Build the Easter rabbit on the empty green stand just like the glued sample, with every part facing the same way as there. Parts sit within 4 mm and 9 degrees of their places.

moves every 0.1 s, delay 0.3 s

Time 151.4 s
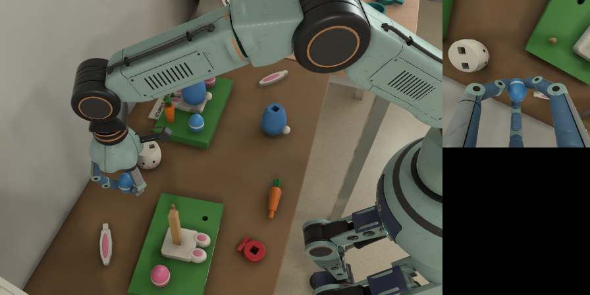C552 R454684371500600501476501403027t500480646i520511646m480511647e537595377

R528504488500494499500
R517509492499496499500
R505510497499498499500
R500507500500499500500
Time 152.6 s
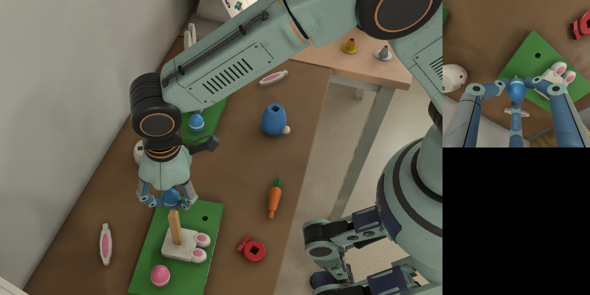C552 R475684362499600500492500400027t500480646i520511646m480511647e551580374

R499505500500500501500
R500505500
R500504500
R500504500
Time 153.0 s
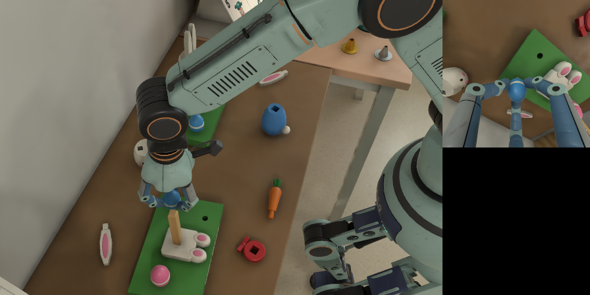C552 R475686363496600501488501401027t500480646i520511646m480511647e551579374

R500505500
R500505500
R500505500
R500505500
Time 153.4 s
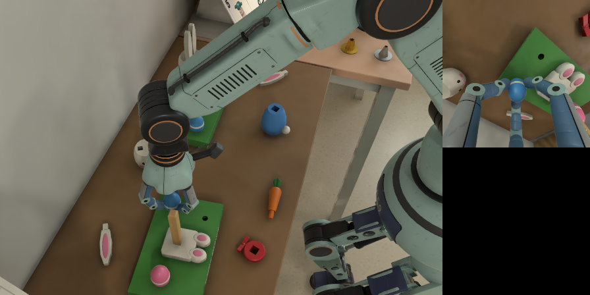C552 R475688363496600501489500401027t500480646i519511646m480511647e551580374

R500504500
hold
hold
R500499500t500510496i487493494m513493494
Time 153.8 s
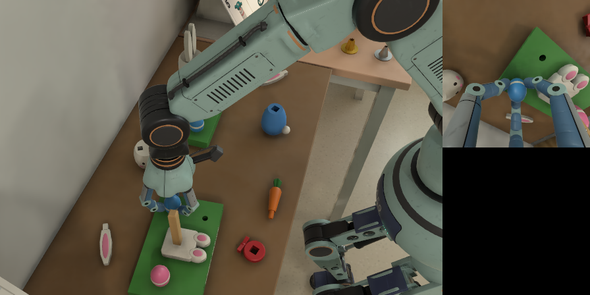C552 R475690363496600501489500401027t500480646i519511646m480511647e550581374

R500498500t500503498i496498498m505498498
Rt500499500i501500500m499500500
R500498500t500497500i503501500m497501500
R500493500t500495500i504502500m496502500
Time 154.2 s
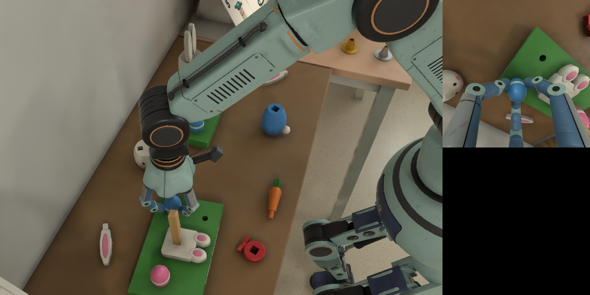C552 R475690363496600501489500401027t500480646i520511646m480511647e550581374

R501487501500502500500t500482500i514509500m486509500
R506479506500509500500t500472500i523513500m478514500
R512474512499518500500t500467500i528517500m472517500
R517478517499526500500i520511500
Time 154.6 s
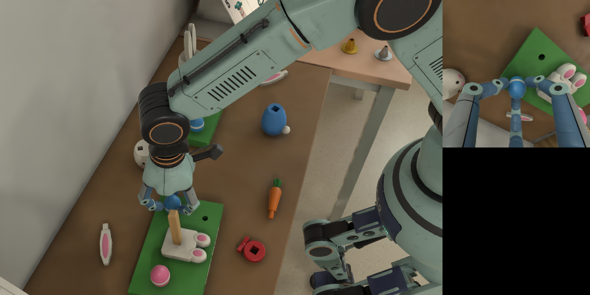C552 R475688363496600501488500401036t500475646i523513646m476513647e551580374

R520486520499530499500m489506499
R521492522499532499500
R521495523499532499500
R521496523499532499500
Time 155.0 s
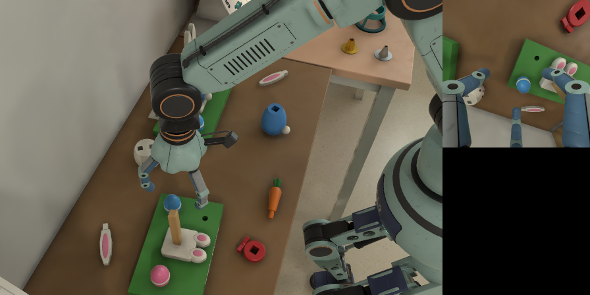C552 R481678368496600501459499409103t500440647i551529647m449530647e558574376

R522496523499532499500
R522496523499531499500
R522497524499531499500
R522498524500532499500
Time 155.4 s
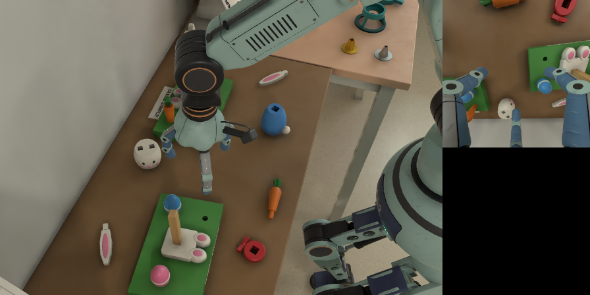C552 R490676378497600501421498439106t500439647i553530647m447530647e566569379

R522498524500532499500
R522498523499532499500
R522498523499532500500
R522499524500532499500
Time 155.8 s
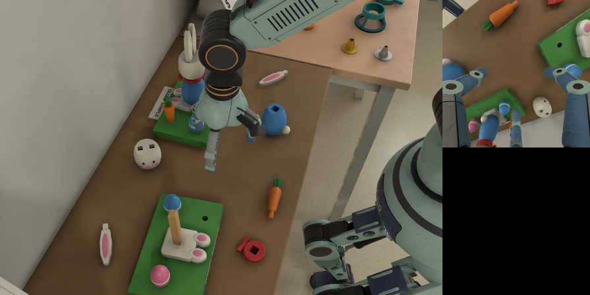C552 R499675389498600501402498482106t500439647i553530647m447530647e573566382

R522499524500532499500
R521499523500532499500
R521499523500531499500
R522500524500532499500
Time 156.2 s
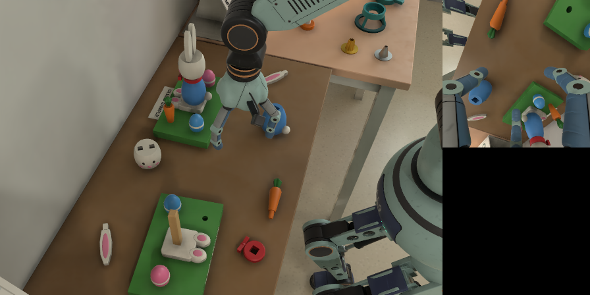C552 R509674399498600500405498530106t500439647i553530647m447530647e580563383

R522500523500532499500
R522501523500532499500
R521502522500530499500
R519504520500528499500
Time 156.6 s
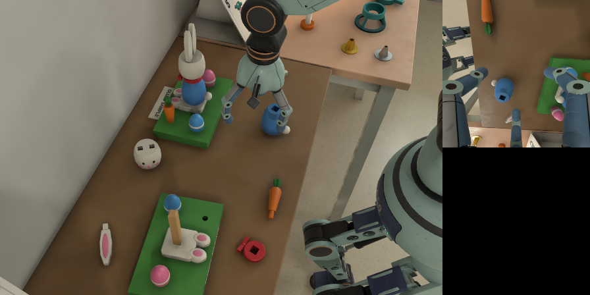C552 R519674409499600500430499571106t500439647i553530647m447530647e585561383

R515507516501524499500
R509510510501517500500
R504511504500510500500
R501508501500505499500
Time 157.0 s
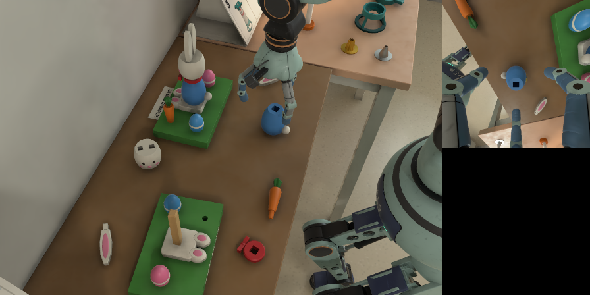C552 R527675418499600499467501595106t500439647i553530647m447530647e588560383

hold
hold
hold
R500510500501499501500t500515500i490495500m510494500
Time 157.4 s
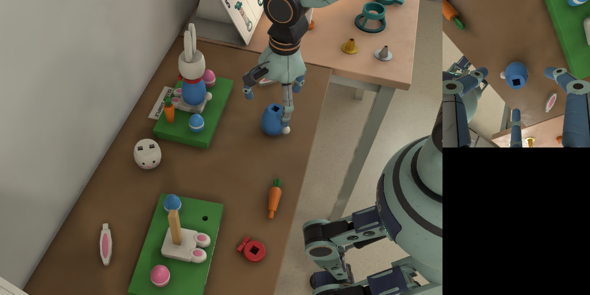C552 R529679420500600499481501598106t500439647i553530647m447530647e586561385

R499521500
R499527500i491495500m510494500
R500529500500499500500t500503500i490494500m510494500
R501523500t500501500i490494500m510494500
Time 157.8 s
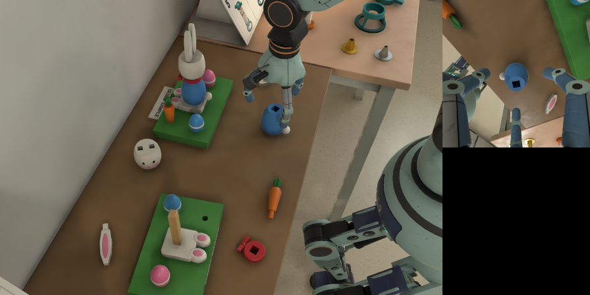C552 R529682420499600500480499598094t500447647i548528647m452528647e585561385

R501514500t500508500i490494500m511494500
R500506500t500512500i489494500m511494500
Rt500512500i494496500m506497500
Ri495497500m505497500
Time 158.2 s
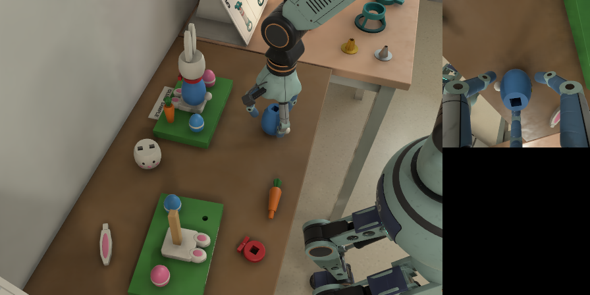C552 R529693420500600500480500598071t500454647i537521647m464521647e578564389

Rt500501499i498499499m502499499
Rt500508498i487493496m512493496
Rt500517494i477487490m522487490
R500499500t500523492i471483486m528484486
R500493500i472484486
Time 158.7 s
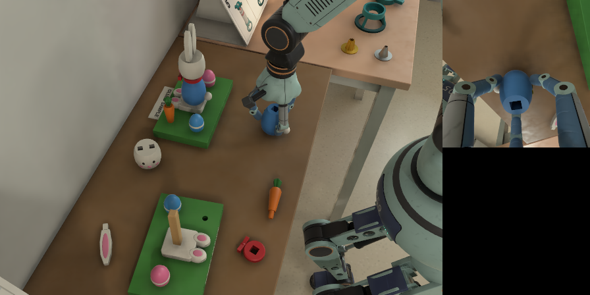C552 R529693420499600500480499598053t500464647i530517647m471517647e577564390

R499485498500497500500
R494477490500483500500
R488472482500468500500i473484486
R483473474500460500500
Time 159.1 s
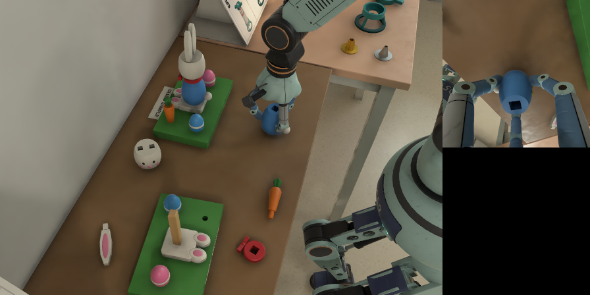C552 R529692420499600500479499598050t500466646i528516647m472515646e578564389

R480477470500457499500
R479480468500456499500
R478482467500456500500
R478483467499456500500
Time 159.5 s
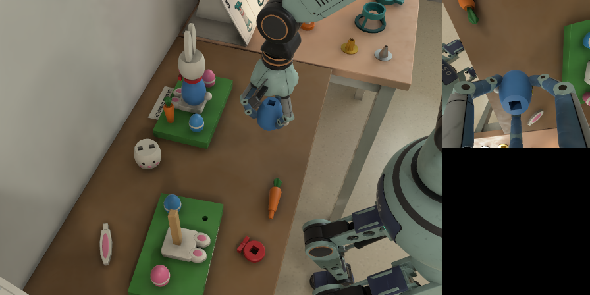C552 R524682413499600501443499582049t500466646i528516646m472515646e584562385

R479484467499457500500
R478484467499456500500
R478484466500456500500
R478485466500456500500
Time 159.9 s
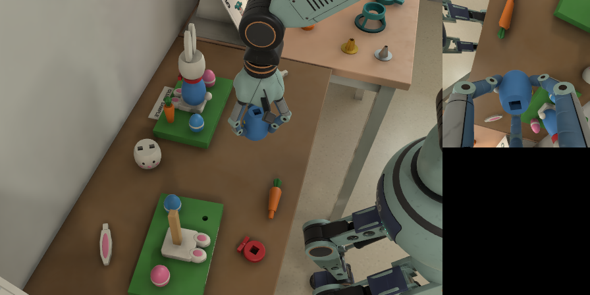C552 R515673399499600501404499529049t500466646i528516646m472515646e585561382

R478485467499456499500
R478484466499456499500
R477485466499456500500
R478486466499457500500
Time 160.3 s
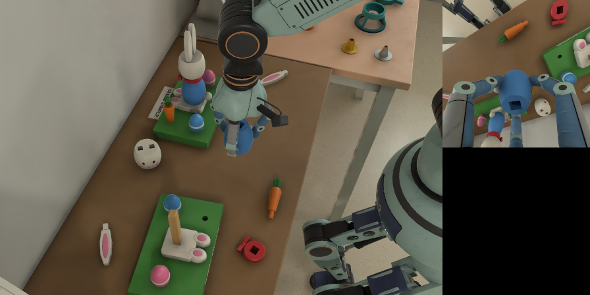C552 R505666384499600501407500464049t500466646i528516646m472515646e582562381

R478486466499457500500
R477485466499456500500
R477486466499455500500
R478487466499456500500
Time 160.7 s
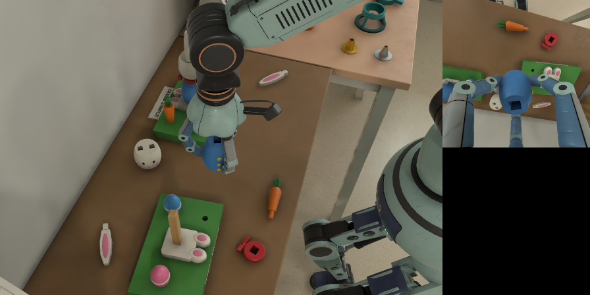C552 R496660369500600501449501414049t500466646i528516646m472515646e576565378

R478488466499457500500
R479491468499460500500i474483486m527486487
R482497473499466500500
R489504484499477501500
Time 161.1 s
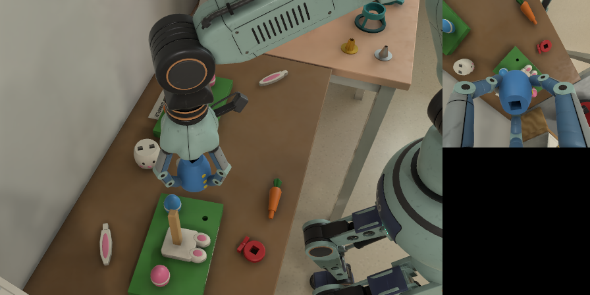C552 R486654355501600500512500401049t500466646i528516646m472515646e568569374

R496509494500487501500
R500506499500494501500
R500502500
hold
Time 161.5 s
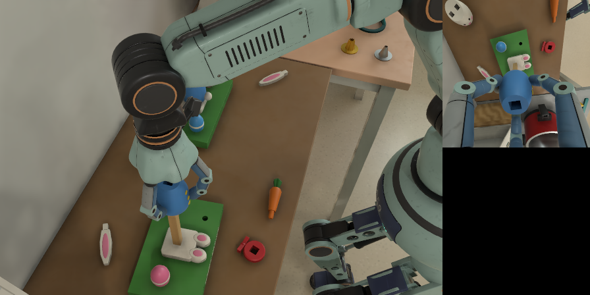C552 R479652343501600500558500419049t500466646i528516646m473516646e560574369

hold
R500500500
R500502499500502500500
R500504499
R500505499501502500500
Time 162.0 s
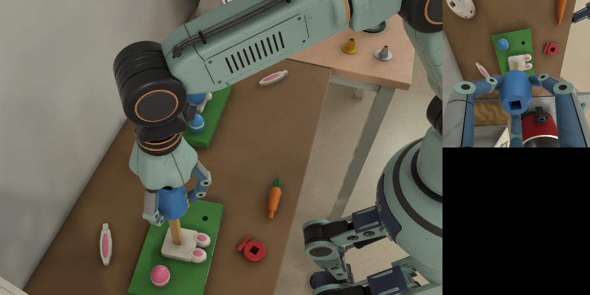C552 R478654343500600500563500422049t500466646i528516646m473516646e560574369

R500505499
R500505499
R500504500
R500504500
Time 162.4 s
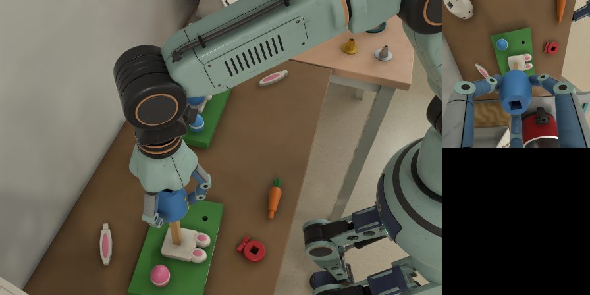C552 R478655343500600501561501420049t500466646i528516646m473516646e559574369

R500504500
R500503500
hold
hold
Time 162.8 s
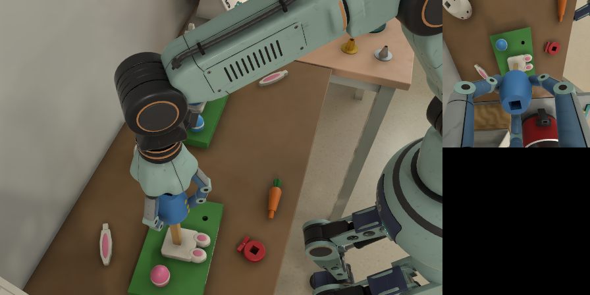C552 R478657343500600501560501420049t500466646i528516646m473516646e559575369

R501506500
R501513500500500501500
R500521500
R500526500
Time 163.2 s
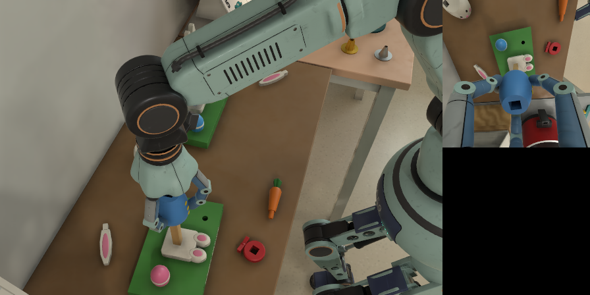C552 R478658343500600501560501420049t500466646i528516646m473516646e559575368

R500530500
R500531500
R500529500
R501525500
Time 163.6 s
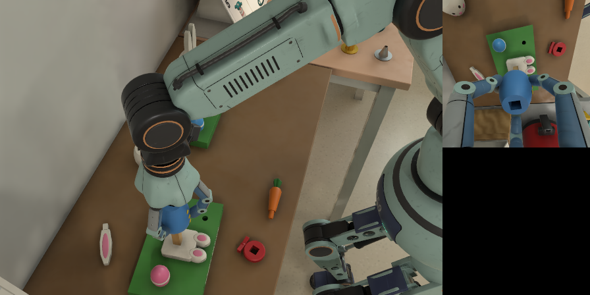C552 R478667343499600501560501420049t500466646i528516646m473516646e557576368

R501518500
R500513500
R500508500
R500504500
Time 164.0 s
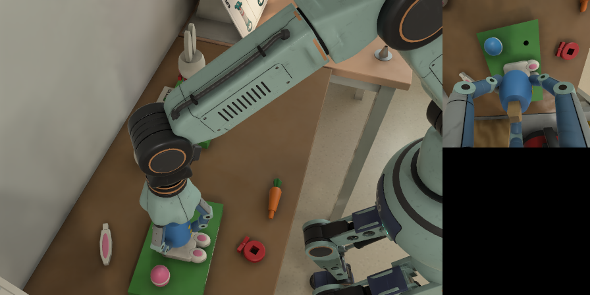C552 R478679342499600501560501420049t500466646i528516646m473516646e553579367

Rt500522492i473484487m526485488
hold
R500500500
hold
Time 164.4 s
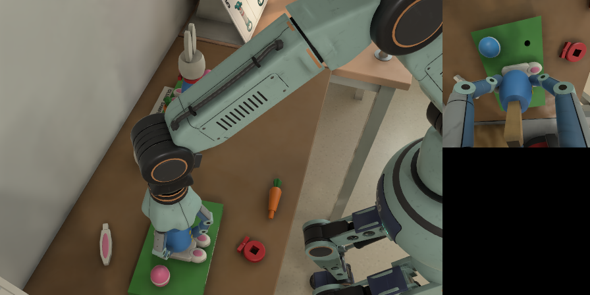C552 R478683342499600501560501420049t500466646i528516646m473516646e552580366

Rt500517494i479488491m520489492
R500499500t500506499i493496498m507496498
R500498500t500499500i501500500m499500500
Rt500497500i503501500m498501500
R500498500t500495500i504502500m496502500
R500494500t500483500i515509500m484510500
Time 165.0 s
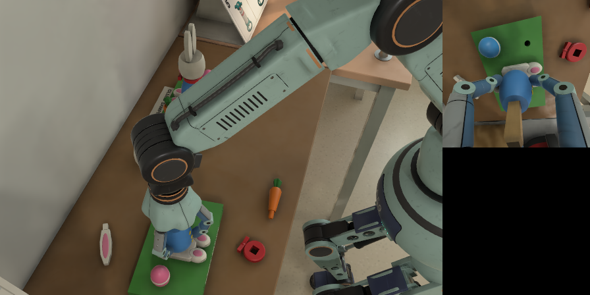C552 R478683342499600501560501420051t500465647i529517647m472516646e552580366

R503489500t500484500i516509500m483510500
R513486500500502500500i512507500m488508500
R526486499500506500500t500497500
R537498499499516500500m498501500
